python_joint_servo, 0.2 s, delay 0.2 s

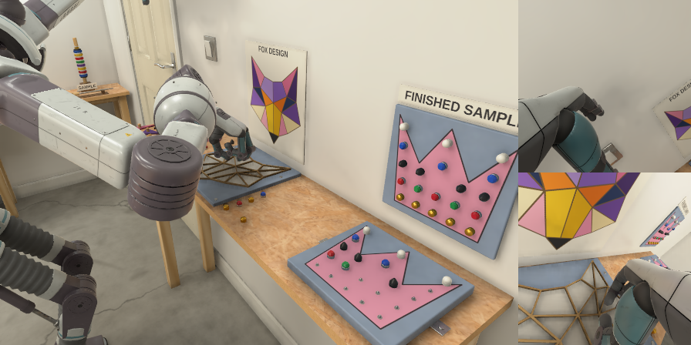R joints 88 54 -68 131 38 -116 111, 606 -246 892, 1 -1 -100, 65 -76 1, 7, tips 24 38 133, 26 78 135, 8 54 92. L joints 149 46 -72 133 73 -102 80, 561 93 1346, 36 4 -93, -93 1 -36, 119, tips 22 14 152, 30 -130 154, 6 -130 154. Torso joints 410. Base. Camera 249 -1147 1346, 39 80 -46, 89 -45 -3
right.servo_j([1.530, 0.938, -1.192, 2.286, 0.662, -2.018, 1.933])
right.gripper.move(0.007)
right.move_thumb(0.024, 0.038, 0.133)
right.move_index(0.026, 0.078, 0.135)
right.move_middle(0.008, 0.054, 0.092)
left.servo_j([2.593, 0.809, -1.257, 2.319, 1.274, -1.779, 1.402])
left.gripper.move(0.119)
left.move_thumb(0.022, 0.014, 0.152)
left.move_index(0.030, -0.130, 0.154)
left.move_middle(0.006, -0.130, 0.154)
torso.move(0.410)
base.move(0.000, 0.000, 0.000)

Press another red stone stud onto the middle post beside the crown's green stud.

right.servo_j([1.835, 0.778, -1.535, 2.247, 0.854, -2.016, 2.238])
right.move_thumb(0.024, 0.038, 0.134)
right.move_index(0.026, 0.077, 0.135)
right.move_middle(0.008, 0.054, 0.093)
left.servo_j([2.592, 0.812, -1.255, 2.320, 1.274, -1.777, 1.401])
